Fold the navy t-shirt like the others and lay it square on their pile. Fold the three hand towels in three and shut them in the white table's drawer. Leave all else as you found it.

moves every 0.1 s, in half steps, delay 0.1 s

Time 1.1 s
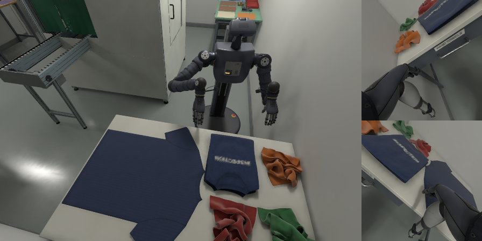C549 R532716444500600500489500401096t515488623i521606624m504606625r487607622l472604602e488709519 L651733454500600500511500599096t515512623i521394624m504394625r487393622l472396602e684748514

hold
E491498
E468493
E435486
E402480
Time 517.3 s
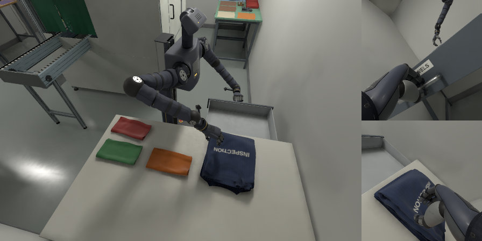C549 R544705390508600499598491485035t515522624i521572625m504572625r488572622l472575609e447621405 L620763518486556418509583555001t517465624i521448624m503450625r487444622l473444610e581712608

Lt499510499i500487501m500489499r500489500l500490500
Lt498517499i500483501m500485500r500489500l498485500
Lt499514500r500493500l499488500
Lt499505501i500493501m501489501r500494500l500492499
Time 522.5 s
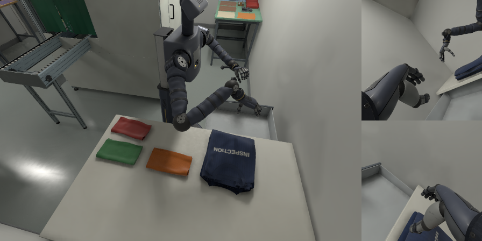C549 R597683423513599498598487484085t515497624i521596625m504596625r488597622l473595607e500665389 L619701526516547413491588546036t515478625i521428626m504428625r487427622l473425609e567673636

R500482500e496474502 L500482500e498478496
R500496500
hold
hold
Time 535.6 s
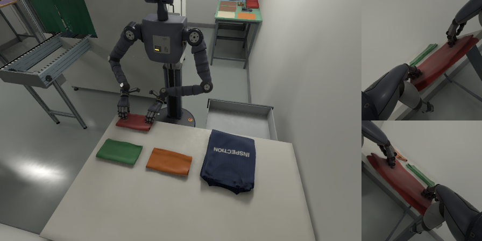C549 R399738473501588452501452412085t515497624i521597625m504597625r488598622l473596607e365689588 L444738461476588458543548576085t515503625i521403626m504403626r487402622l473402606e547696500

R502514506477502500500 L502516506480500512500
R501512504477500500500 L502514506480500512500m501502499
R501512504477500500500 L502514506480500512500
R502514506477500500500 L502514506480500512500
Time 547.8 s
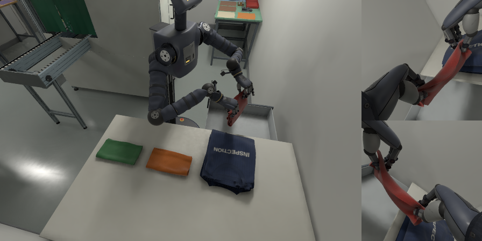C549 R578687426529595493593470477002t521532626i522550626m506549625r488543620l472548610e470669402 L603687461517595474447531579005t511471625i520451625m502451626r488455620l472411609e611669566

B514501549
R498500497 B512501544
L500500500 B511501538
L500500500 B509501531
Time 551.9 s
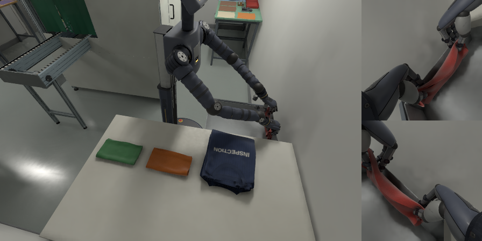C549 R658744432523597500597477498002t522533626i522550626m506549625r488543620l472548610e547678427 L668743473518597485425523562005t510471625i520452625m502451626r488455620l472411609e604678562

R501530497 L502530504
R499520498 L502520504
hold
hold
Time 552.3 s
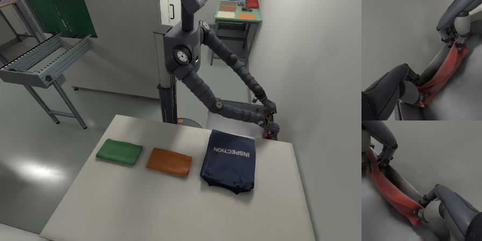C549 R658748431523597499597477498002t522533626i522550626m506549625r488543620l472548610e550677431 L669748473518597485425523562005t511471625i520451625m502451626r488455620l472411609e602679559

hold
R493512499 L493514505
R489522500 L490524507e497504499
R486526502501500502500 L488528507e496506500
R484524503 L488524507e494510500
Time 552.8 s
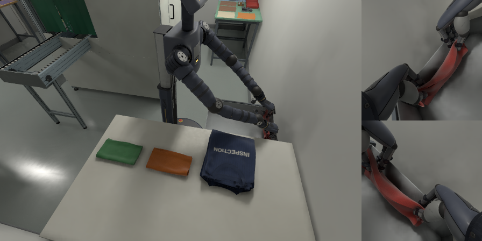C549 R657751432523597500597477498002t522533626i522550626m506549625r488543620l472548610e549678431 L668751473518597485425523562005t511471625i520452625m502451626r488455620l472411609e601680559

R484522503 L483524507e490514502
R483522501 L483522507e488514503
R481520501 L480526509e487514505
R479520502 L477528507l502502501e487516505
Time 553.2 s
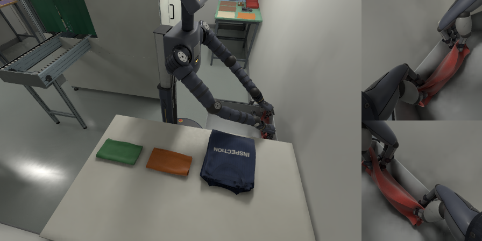C549 R654755432522597500597478498002t522533626i522550626m506549625r488543620l472548610e548680432 L665754474519597485425524562005t510471625i520451625m502451626r488455620l470405607e600682559

R479520502 L473532509l503502501e486518508
R477520503 L470534511t508464486i498517492m503510495r501501500l504502501e482520510
R477518503 L465536510t507469489i499514494m503509496l504502501e481522510
R477516503 L463538511t506474492i499511495m502508496r501500500l505502501
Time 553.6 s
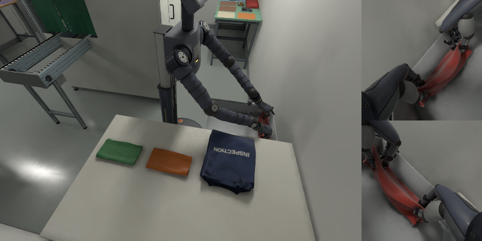C549 R650758434522597500597478498002t522533626i522550626m506549625r488543620l472548610e544683431 L663756474520597485426525562005t511471625i521452625m503451626r488454621l466392600e598684561

R479516502e482512493 L463538511t505479495i499508497m501507497
R478516500e482510493 L463538511t505484497i500505498m500505498r499499500
R479516502e481512495 L463540511r499499500
R481514501e481512497 L463542511l507513510
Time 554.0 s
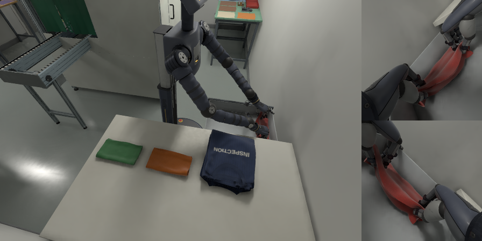C549 R646761434523597500597477498002t522533626i522550626m506549625r488543620l472548610e540686430 L659757475521596485426526562007t512472626i522451625m503450627r488453621l465382592e596687563

Re488508498 L472542512t504483496
R497506499 L494522502501500508500t504481495i498506498m501506497
Lt504480495i498507498l500501501
R497502499 Lt505479494i499508497l500501501
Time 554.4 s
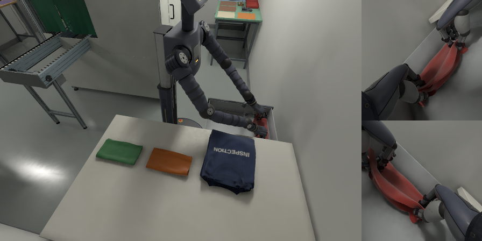C549 R644762435522597500597478498002t522533626i522550626m506549625r488543620l472548610e538688430 L655762476519597485425524562007t512473626i522452625m503450627r487453621l472397603e593689564

L497502503t505478494m501507497
Lt505477493i499509496m501507496
Lt505476493i498510496l500501501
Lt505475492m501508496r500501500l500501501
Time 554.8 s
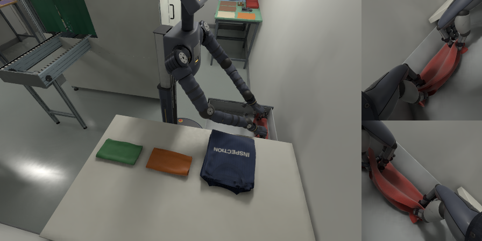C549 R644762435522597500597478498002t522533626i522550626m506549625r488543620l472548610e538688430 L655762476518597485425523562006t512472626i522451625m503450627r487453621l473399604e594689564

Lt505474492i498512495
Lt505473491
Lt505472491i498512495r501502499l499502501
Lt506471490i498513494m502509495
Rt497536484i497482491m499493496r500502501l500502500 Lt505473491i498510495m502507496r500499500l499502501
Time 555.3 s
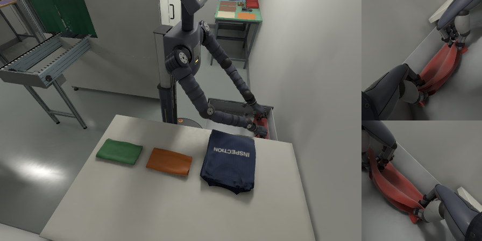C549 R644762435522597500597478498002t522533626i522550626m506549625r488543620l472548610e538687430 L655762476517597485425523562006t512471626i521451625m503450627r488454621l472403606e594689564

R497502499t495518493i499497498m498505499r499508501l498509501 L498502501t504486496i499497500m500495499r499488502l499504502
R497500499499500503500t493496498i499514501m498519501r498524503l498521501 L496500502503500501500t503503498i500484501m499484500r499478502l500513503
R497500499t493485499i499522500m499522501r499532503l500522500 Lt503511499i500478500m500474501r499478501l501514502
R498498501t494481500i499519499m500517500r500522501l502518499 L498498501501500502500t502515500i499480499m500480499r500481500l501510501
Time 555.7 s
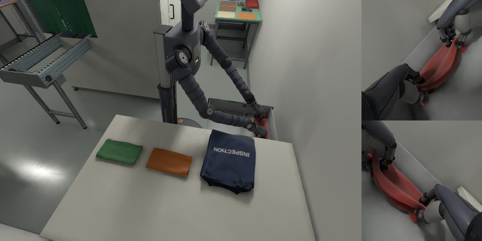C549 R644762435521598499598479498012t518533624i521560627m504561625r487559622l470563611e537688429 L655762477517598486425522562016t514470624i522440626m504439627r487438623l472414610e594689564

R497498503501500502500t497486500i500514498m500511500r501510499 L496498500501500502500t500510500i499487499m501490498r501491499l500503500
Rt499496500i500505499m500505500l501505499 L496496500501500502500t500503500i500496499m500499498r501495499l500503500
R496498502501500502500i500501500 L497496499501500502500
R496498502 L497498499501500502500i500501500
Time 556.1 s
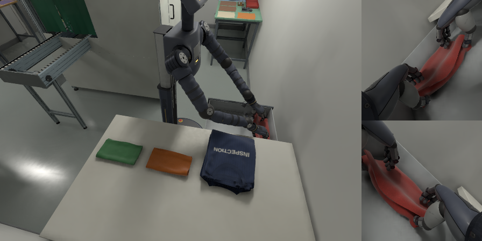C549 R643762435520598500598480498044t515517624i521576625m504575626r487575622l473577609e537688429 L654762477516598487424521562043t515482624i521424625m504424625r488425622l472421610e594688564

R498498501499500503500l500501500 L497498499
R498498501 L498498501503500501500
hold
L500500500500500500500
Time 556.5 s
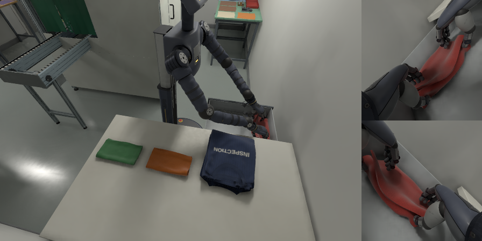C549 R643762435519598499598481498043t515518624i521576625m504576626r487575622l473578609e537687429 L654762477515598488424519562042t515482624i521425625m504424625r488424622l472422610e595688564

L500500500
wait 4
R493496503500500511500 L493496505506500508500
R483492505500500522500 L486492508513500516500
R478490505502500525500 L482490510517500521500
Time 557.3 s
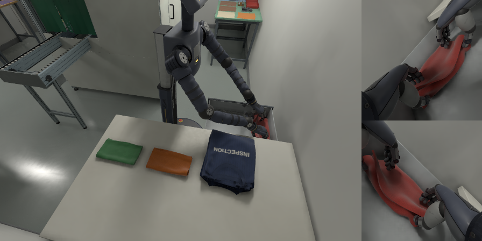C549 R642762435516599499599484498043t515518624i521576625m504576626r487575622l473578609e537687428 L653762477513599490424517562042t515482624i521425625m504424625r488424622l472422610e595687565

R478492505502500525500 L477494507517500519500
R476496506501500517500 L476496506511502515500
R476498506499500509500 L476496506506502508500
R474500505500500506500 L475498508504500505500
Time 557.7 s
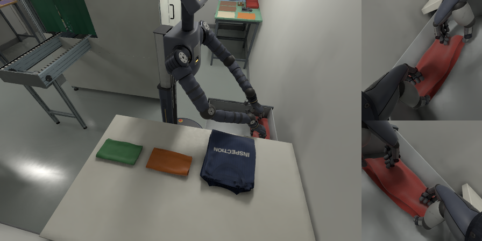C549 R637760436500600500600500498043t515518624i521576625m504576626r487575622l473578609e538685426 L648760479500600500423500563042t515482624i521425625m504424625r488424622l472422610e599683564

R474498506500500506500 L473500507503500503500
R473500507500500506500 L474500506503500503500
R473500507500500504500 L474500506503500503500
R473498509e480500483 L472500505
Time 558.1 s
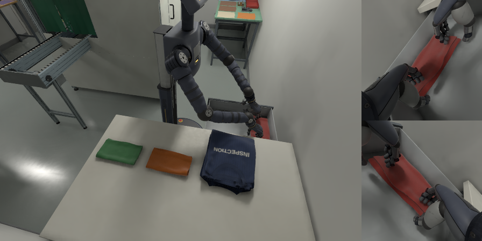C549 R631760438496600500600504498043t515518624i521576625m504576626r487575622l473578609e534686423 L643760481497600503423496563042t515482624i521425625m504424625r488424622l472422610e599684567

R473498507 L470498506
R473498507 L471496508498500501500
R473498507501500497500 L473496509497500499500
R474494506 L473498507e497502519
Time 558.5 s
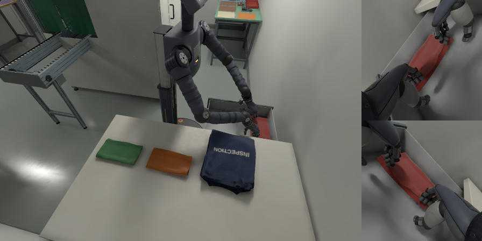C549 R625760439495600500600505498043t515518624i521576625m504576626r487575622l473578609e529686420 L637759482497600503423495563042t515482624i521425625m504424625r488424622l472422610e597686571

R474494506 L476494506499500498500
R478490505500500496500 L478490505498500496500
R478486505500500494500 L480484504496500495500
R481476506500500494500 L481476506496500495500
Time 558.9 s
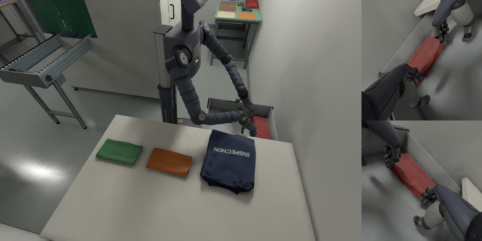C549 R620758440498600500600502498043t515518624i521576625m504576626r487575622l473578609e523688417 L632758484498600502423498563042t515482624i521425625m504424625r488424622l472422610e596686574

R483468505500500494500 L483470507495500493500
R484464504501500491500 L484464504495500493500
R486464502499500492500 L486462504496500495500
R492476501500500496500 L492474501497500497500
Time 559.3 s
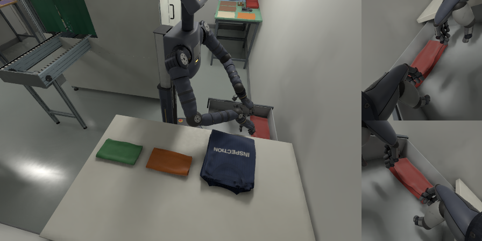C549 R617752441503600500600497497043t515518624i521576625m504576626r487575622l473578609e517688414 L628752485503600498423504563042t515482624i521425625m504424625r488424622l472422610e595687580

hold
hold
hold
hold
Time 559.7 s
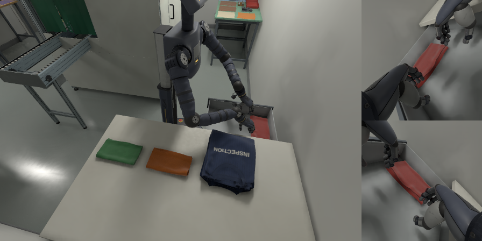C549 R616749442505600500600495497043t515518624i521576625m504576626r487575622l473578609e515687413 L627749485504600497423506563042t515482624i521425625m504424625r488424622l472422610e595687581

hold
R498462505t500492500i500508500m500508500r500509500l500508500 L494462500t500508500i500491500m500491500r500491500l500492500
R497424508t500484500i500517500m500517500r500515500l500512500 L490424502t500517500i500483500m500483500r500485500l501487499e521476515
R494406507t500481500i500519500m500519500r500517500l500515498 L491408504t500520500i500481500m500481500r500483500l501485497
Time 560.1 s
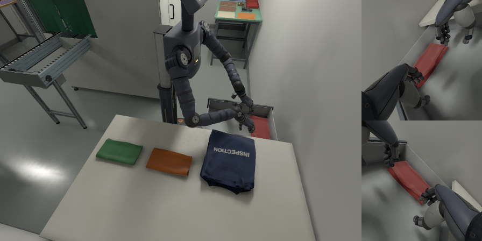C549 R615746442505600500600495497046t515516624i521577625m504577626r487577622l472580609e515687412 L627746485504600497423505563046t515484625i521423625m504422625r488422622l472420610e595686582

R492412506r500514500 L491414504i500487500r500487500
R493416503l500507497 L494416500l499494497
R493420503e508470477 L498418501
R490424502500502500500 L500424500
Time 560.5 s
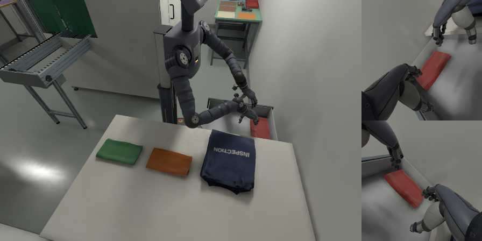C549 R614727443506600500600494497083t515498625i521596626m504596626r487597622l473594607e515682408 L625727485505600496423506563085t515503625i521403625m504404625r488403622l473405607e600681584

R488426498500506500500 L501426497
R487428495500508500500 L501428493500502500500e524472490
R484430494500506500500 L505430491499502498500e525470487
R483434490499506498500 L509434490e522472486
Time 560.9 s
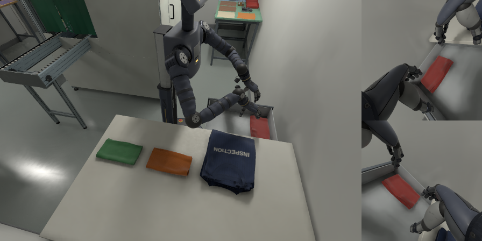C549 R612711443506600500600494494084t515497624i521596626m504596626r487598622l473597606e516677404 L625711485505600496423506564085t515504624i521403625m504404625r488403622l473406607e605675583

R485442489499506498500 L509440490
R491464493500504500500 L505462491500502500500
R497486497
hold
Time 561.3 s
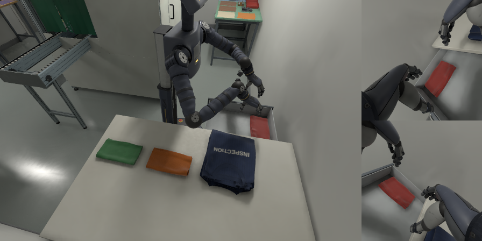C549 R609700441507600499599493490084t515497624i521596626m504596626r487598622l473597606e515673401 L627699483505600496424507564085t515504624i521403625m504404625r488403622l473406607e608670580

hold
hold
hold
B500500498
B498500493
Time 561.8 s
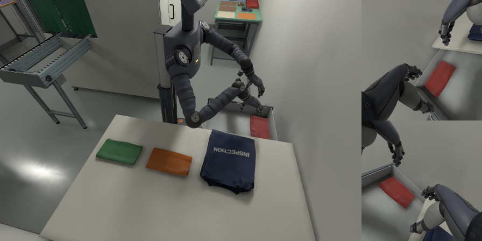C549 R609699441507600499599493490084t515497624i521596626m504596626r487598622l473597606e515673401 L627700483505600496424507564085t515504624i521403625m504404625r488403622l473406607e608670580

B496500486
R498500501 B494500478
R496500500 B492500471
L497498499 B490500463
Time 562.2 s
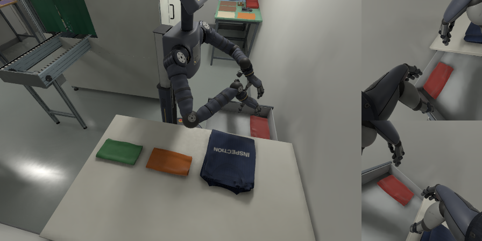C549 R605699438507600499599493486084t515497624i521596626m504596626r487598622l473597606e510673401 L624700479505600496426507567085t515504624i521403625m504404625r488403622l473406607e609670577

L497498499 B488500457
R497498499500502500500 B486501450
B484501444
L497498499 B483501439
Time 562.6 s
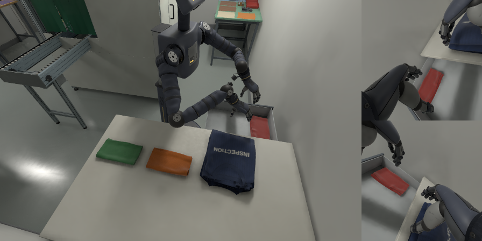C549 R588700428506600498596493474084t515497624i521596626m504596626r487598622l473597606e490673403 L613700466504600495435507576085t515504624i521403625m504404625r488403622l473406607e610670565

B482501434
R500500500 L499500498 B481501429
B479501425
R497500500 B478502422
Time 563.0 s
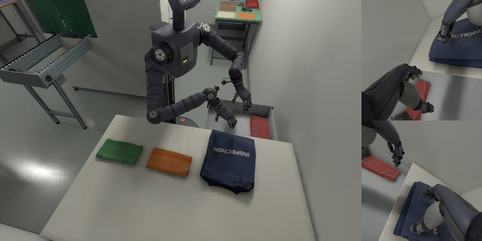C549 R561700416506600497589493455084t515497624i521596626m504596626r487598622l473597606e459673411 L592700449504600494451507587085t515504624i521403625m504404625r488403622l473406607e609670547

B477502418
B477502417
B476502416
B476502415
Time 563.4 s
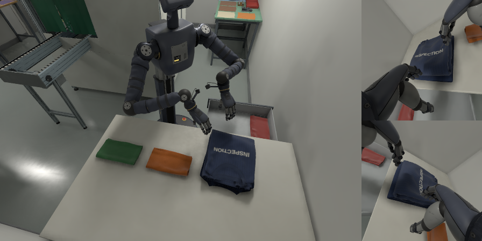C549 R524700409505600496576493435084t515497624i521596626m504596626r487598622l473597606e425673429 L563700434502600494473507596085t515504624i521403625m504404625r488403622l473406607e603670525

B476502414
B477502415
B477502416
B477502418
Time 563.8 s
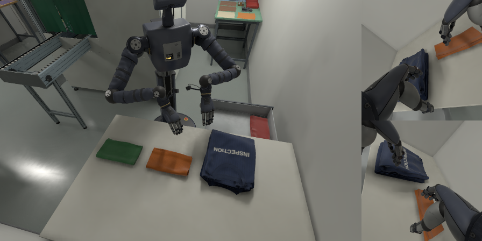C549 R486700412504600494557493418084t515497624i521596626m504596626r487598622l473597606e394673456 L529700426501600493498507600085t515504624i521403625m504404625r488403622l473406607e590670504

B477502420
B479502424
B480502428
B481502432
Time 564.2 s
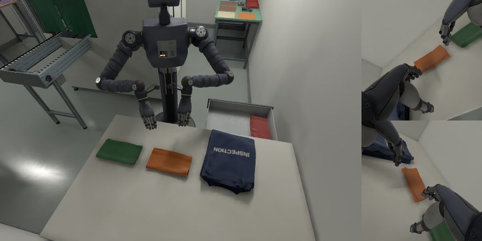C549 R451700424502600494536493407084t515497624i521596626m504596626r487598622l473597606e372673488 L497699427499600493522507597085t515504624i521403625m504404625r488403622l473406607e575670488

R502500498 B482502436
B484501442
B485501448
L504500500 B487501454
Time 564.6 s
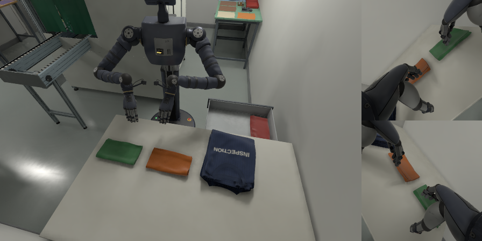C549 R426700439501600493518493402084t515497624i521596626m504596626r487598622l473597606e361673517 L471699433498600494540507591085t515504624i521403625m504404625r488403622l473406607e559670478

B489501459
R502500500 B491501467
B493501474
R504500499 B495501481
